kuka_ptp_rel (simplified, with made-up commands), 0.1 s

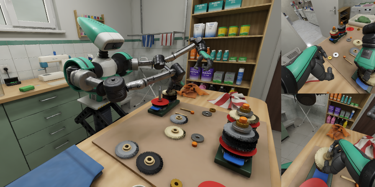R joints 91 11 -74 68 114 -73 -20, 484 121 105, -41 11 -90, 18 98 4, 22, tips 16 21 107, 17 72 108, 6 44 67, -10 41 59, -22 40 54. L joints 95 33 -44 49 91 -91 -10, 645 222 230, -23 -36 -91, -83 55 -1, 24, tips 16 -20 107, 16 -74 108, 6 -43 74, -10 -40 66, -21 -39 60. Torso joints 215. Base. Camera 734 -709 413, -46 82 -35, 88 48 -3

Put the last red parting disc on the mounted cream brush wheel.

R: PTP_REL {A1 0.07, A2 -0.06, A3 0.03, A4 -0.08, A5 0.02, A6 -0.06, A7 0.02}
R: GRIP(23.6)
R: SET_middle({middle_x 0.0, middle_y -0.1, middle_z 1.3})
R: SET_ring({ring_x 0.0, ring_y 0.8, ring_z 1.7})
R: SET_little({little_x 0.5, little_y -0.7, little_z 1.5})
L: GRIP(23.8)
